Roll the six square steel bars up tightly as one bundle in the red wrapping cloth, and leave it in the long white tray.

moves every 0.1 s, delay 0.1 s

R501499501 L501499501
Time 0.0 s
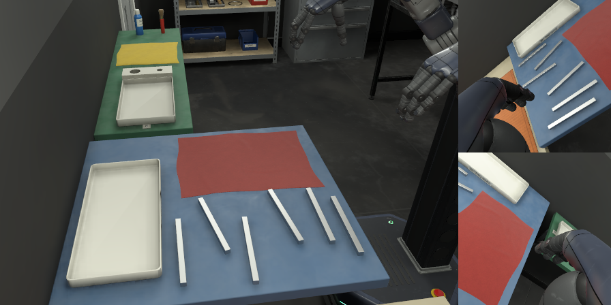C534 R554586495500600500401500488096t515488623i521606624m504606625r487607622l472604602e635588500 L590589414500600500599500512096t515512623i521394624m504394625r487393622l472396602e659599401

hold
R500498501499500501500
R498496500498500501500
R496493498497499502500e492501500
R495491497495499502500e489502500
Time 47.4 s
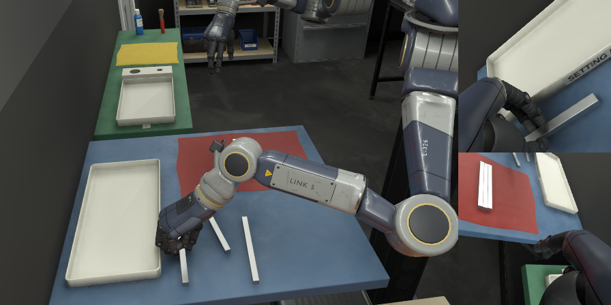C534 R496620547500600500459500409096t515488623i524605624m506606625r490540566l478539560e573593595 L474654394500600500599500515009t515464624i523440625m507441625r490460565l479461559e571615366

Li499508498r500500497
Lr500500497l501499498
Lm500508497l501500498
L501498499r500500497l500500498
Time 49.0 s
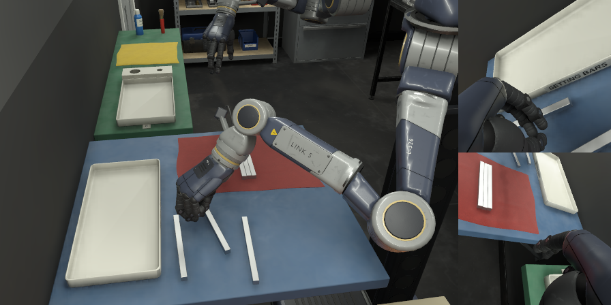C534 R496620547500600500459500409096t515488623i524605624m506606625r490540566l478539560e573593595 L481645409500600500593500536002t515461624i524443625m506444625r490460565l478461559e565617370

L500499498500501500500t500508500i500494500m500493500
L496499493500503500500t500511500i500490499m500490500
L492500486500506500500i500491500
L488500480500509501500
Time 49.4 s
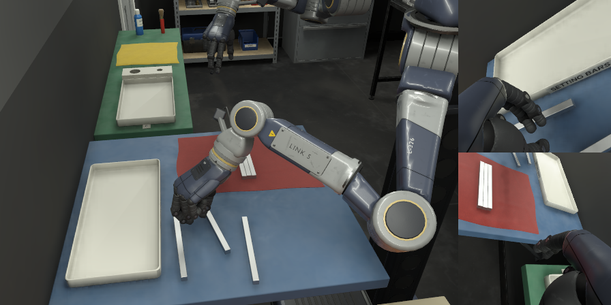C534 R496620547500600500459500409096t515488623i524605624m506606625r490540566l478539560e573593595 L480645407500600500595500533018t515469624i524437625m506437625r490460566l478461559e565616369

L487500477500510501500
L489499479501509500500
L492499485501506500500
L496499493500503501500
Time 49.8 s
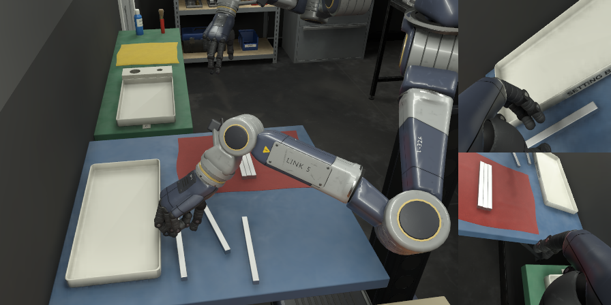C534 R496620547500600500459500409096t515488623i524605624m506606625r490540566l478539560e573593595 L474645398500600500598499520024t515473624i524434626m506434625r490460566l478461559e567613366

hold
hold
L501507500
L501515500e503503502
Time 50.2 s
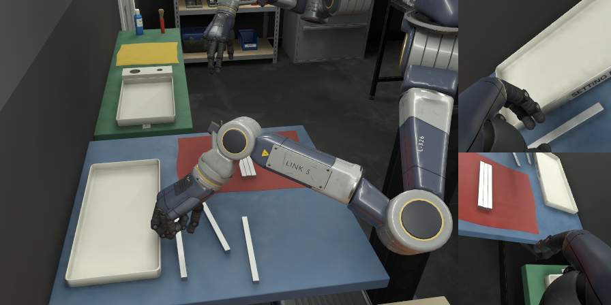C534 R496620547500600500459500409096t515488623i524605624m506606625r490540566l478539560e573593595 L473646397500600500598500518024t515473624i524434626m506434625r490460566l478461559e567612365

L501518500
L502516500t500496500i500505500m500504500
L502511501i500506500m500505500
L501506500t500496500i500506499m500505500
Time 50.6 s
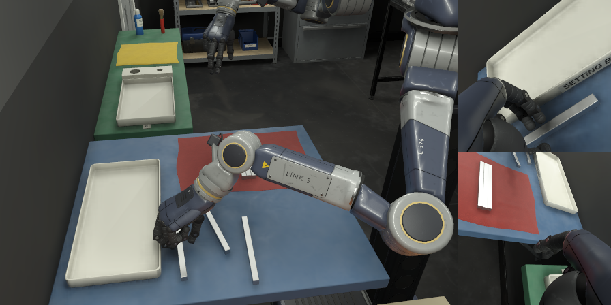C534 R496620547500600500459500409096t515488623i524605624m506606625r490540566l478539560e573593595 L473653397500600500598500518021t515471624i524436626m506436625r490460566l478461559e569614366

Lt500497500i500507499m500499500
L501501500t500497500i500501500
Lt500497500i500499500
Lt500496500
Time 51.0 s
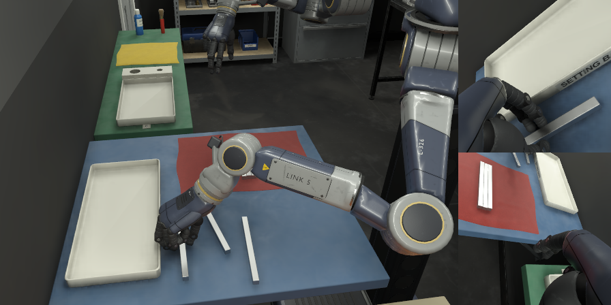C534 R496620547500600500459500409096t515488623i524605624m506606625r490540566l478539560e573593595 L473654397500600500598500518015t515468624i524441625m506437625r490460566l478461559e569615367

Lt500496500
Lt500495500
Lt500497499i500502500m500502500
Lt501490496i499506498m500506498r500499498l501499499
Lt502483494i499509498m499509497r500500497l501499497
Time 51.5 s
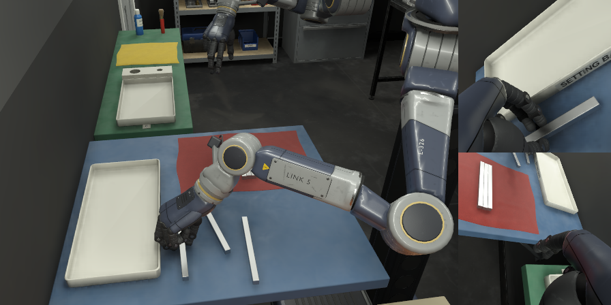C534 R496620547500600500459500409096t515488623i524605624m506606625r490540566l478539560e573593595 L473654398500600500598500518013t515466624i524440625m506437625r490460566l478461559e569615367

Lt502483494i498508497
L501499500r500500497
L501492500i498508497r500500497l500500498
L502484500m500506497l500500498
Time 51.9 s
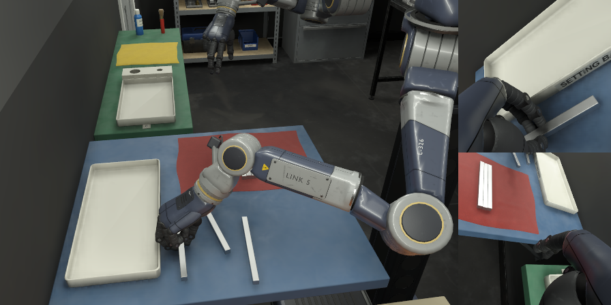C534 R496620547500600500459500409096t515488623i524605624m506606625r490540566l478539560e573593595 L473654398500600500598500518008t515463623i523441625m506440624r490460562l479460556e569615367

L504474503500498500500i499509497r500500497l500499498
L507471509500496500500e490491495
L512482519500492500500r500499497l500499498
L517497525500489500500
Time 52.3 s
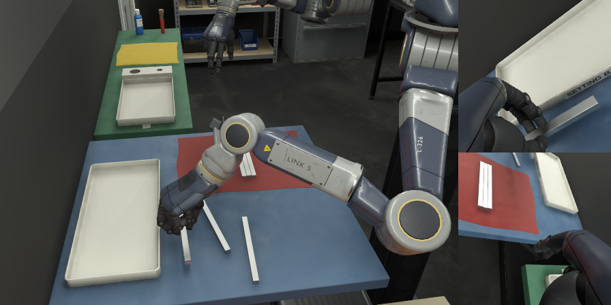C534 R496620547500600500459500409096t515488623i524605624m506606625r490540566l478539560e573593595 L475645399500600500598500521007t515463623i523441625m506440624r490460560l479460554e567613365

L516505523500490500500
L512505516500492500500r500499498l500499498
L507502509
hold
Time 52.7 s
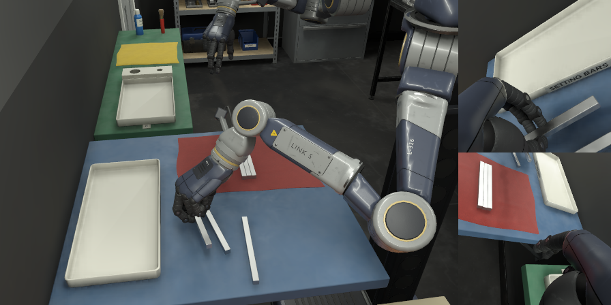C534 R496620547500600500459500409096t515488623i524605624m506606625r490540566l478539560e573593595 L481645409499600500593501536007t515463623i523441625m506440624r490459557l478459552e565617370

Lt501485495r499499499
hold
L501501499t502482493i499510496m500507497
L501507500t502480492i498511496m500508496r500499500
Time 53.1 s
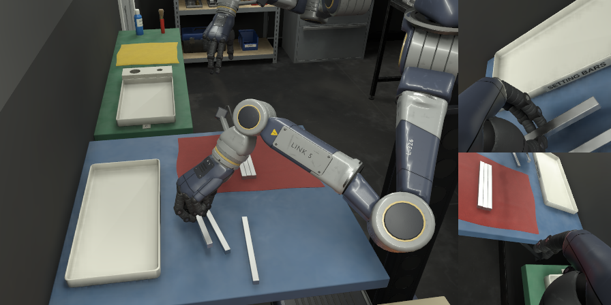C534 R496620547500600500459500409096t515488623i524605624m506606625r490540566l478539560e573593595 L481646409500600500593500536007t514463624i523441625m506440624r490458556l478458551e565617370

L501514500t503479492i498512496m500509496
L501517500500499500500e505504502
L501517499t502484494i499509497m499507497
L501511500t501495498i500503499m500503499
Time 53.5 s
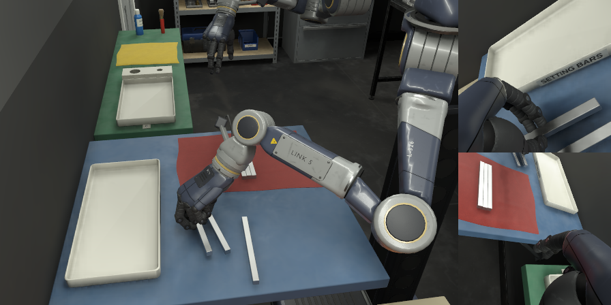C534 R496620547500600500459500409096t515488623i524605624m506606625r490540566l478539560e573593595 L481652409500600500593500536007t515462624i524442625m507440624r490457556l478458551e567619371

Lt500501500i500499500m500499500
Lt500502500i500497500m500498500
Lt500502500m500497500
hold
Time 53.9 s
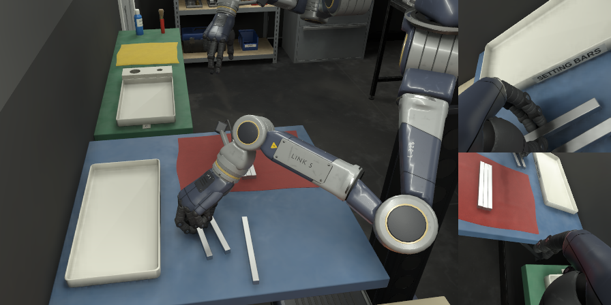C534 R496620547500600500459500409096t515488623i524605624m506606625r490540566l478539560e573593595 L481654409500600500593500536011t514465624i524440625m507438625r490457556l478458551e568620372

Lm500499500
Lm500502500
L501499499t500503500i500498500m500501500
L501494499
L501489499t500505500i500496500m500497500r500501500
L502488500t500513500i500488500m500488500r500500503l500501501
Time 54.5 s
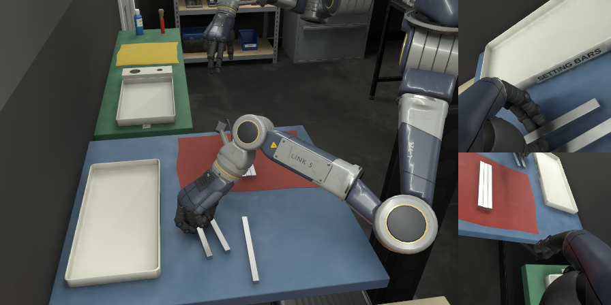C534 R496620547500600500459500409096t515488623i524605624m506606625r490540566l478539560e573593595 L481653409500600500593500536015t514467624i524438625m507438625r490457556l478458551e568619372

L504489501t501520501i500480501m500480501r500502506l501502505
L508493503t501518500i500483500r500501504l500502504
L510498504m500489500r500502506l501501506
L508503503t500505500r500501505
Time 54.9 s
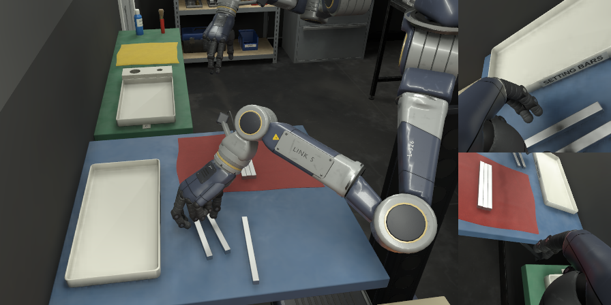C534 R496620547500600500459500409096t515488623i524605624m506606625r490540566l478539560e573593595 L482649410500600500593500536044t515482624i524423626m507424625r490458560l478460554e567619371

L505507501l501500504
L503510500l500500502
L501511500t500493500i500505500m500504500r500500501e503501500
L501509499t500487500i500512500m500512500
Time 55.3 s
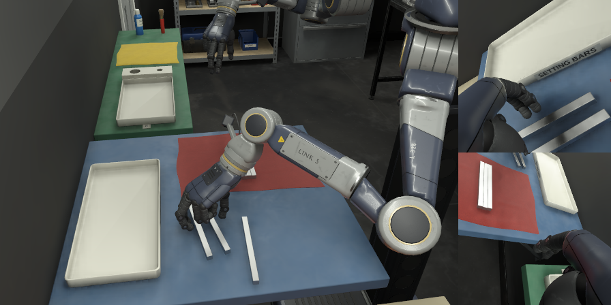C534 R496620547500600500459500409096t515488623i524605624m506606625r490540566l478539560e573593595 L485651411500600500593500536058t515490624i524417625m507417625r490460566l479461559e570620372

L501506499i500512500
Lt500489500i500512500m500512500
Lt500490500i500512500m500498500
Lt501489500i500512500
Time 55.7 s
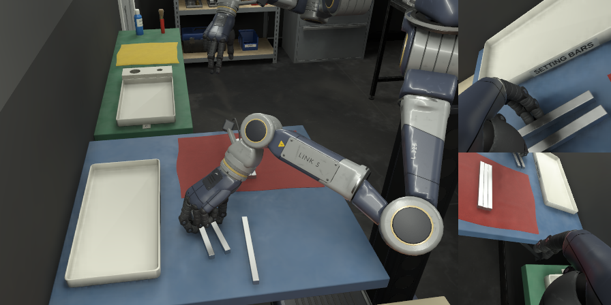C534 R496620547500600500459500409096t515488623i524605624m506606625r490540566l478539560e573593595 L485654411500600500593500536039t514481625i524428625m507427625r490460566l478461559e570621372

L500503498t501498499i500502500m500501500
Lt501492498i499500499m499509499r500500499l501500499
Lt502481495i498506498m499517497r500500497l501500497
Lt503474492i498511496m499516495
